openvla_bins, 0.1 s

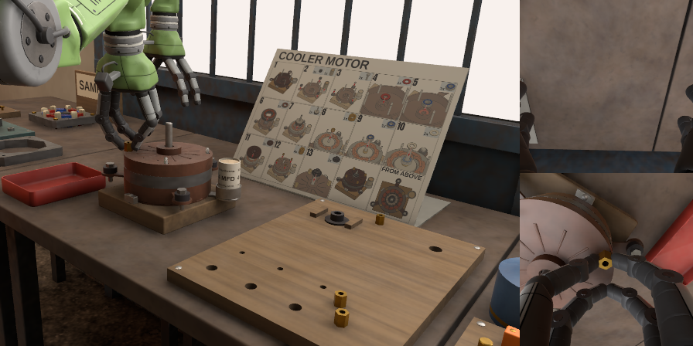R -219 -60 835, -4 89 46, -99 -11 12, 7, tips 18 -12 146, 18 11 147, -18 6 145, -18 -5 145. L -217 -171 1109, -6 95 30, -79 -23 57, 126, tips 19 86 139, 18 -86 139, -18 -86 139, -18 87 139. Base. Camera 307, 6 -95 -30

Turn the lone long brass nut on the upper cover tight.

130 129 127 126 169 141 0 128 128 128 128 128 128 128 128 128 128 128 128 128 128 128 128 128 128 255 128 128 128 128 128 128 128 128 128 128 128 128 128 128 128
